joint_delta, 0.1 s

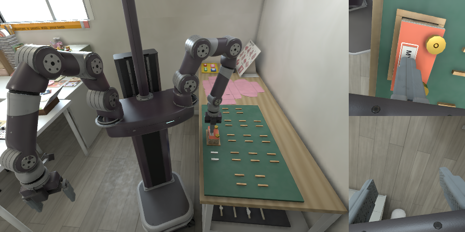R joints 38 11 44 92 0 34 -38, 340 -410 1034, 0 0 -100, 0 100 0, 94. L joints 91 22 63 114 0 -19 -115, 58 357 878, 0 0 -100, 42 91 0, 0. Torso joints 819. Base. Camera 792 -99 1621, -77 23 -59, 33 94 -5

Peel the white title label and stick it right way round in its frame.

R501500500500500500499500 L526435463562500541474538 B500500500
